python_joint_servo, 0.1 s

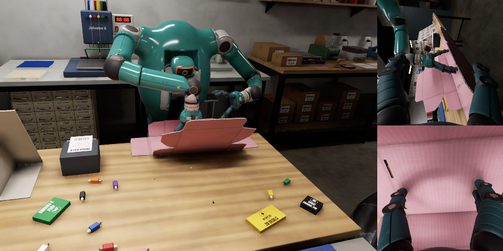R joints 81 33 -80 95 78 -79 -8, 421 -25 16, 1 0 -100, 5 100 0, 126, tips 0 -76 145, 12 75 146, -12 74 146. L joints -10 50 -7 128 115 -46 -75, 290 138 108, 29 -94 -18, -4 18 -98, 126, tips 0 75 145, 12 -74 147, -12 -74 147. Torso joints 484. Base. Camera 1390 -321 564, -87 26 -43, 26 96 5
right.servo_j([1.422, 0.575, -1.401, 1.654, 1.362, -1.385, -0.142])
right.gripper.move(0.126)
right.move_thumb(0.000, -0.076, 0.145)
right.move_index(0.012, 0.075, 0.146)
right.move_middle(-0.012, 0.074, 0.146)
left.servo_j([-0.175, 0.869, -0.129, 2.227, 2.015, -0.797, -1.304])
left.gripper.move(0.126)
left.move_thumb(0.000, 0.075, 0.145)
left.move_index(0.012, -0.074, 0.147)
left.move_middle(-0.012, -0.074, 0.147)
torso.move(0.484)
base.move(0.000, 0.000, 0.000)

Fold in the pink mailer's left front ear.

right.servo_j([1.410, 0.570, -1.413, 1.645, 1.349, -1.371, -0.150])
right.gripper.move(0.118)
right.move_thumb(0.000, -0.066, 0.149)
right.move_index(0.012, 0.069, 0.148)
right.move_middle(-0.012, 0.072, 0.147)
left.servo_j([-0.098, 0.885, -0.138, 2.149, 2.063, -0.903, -1.339])
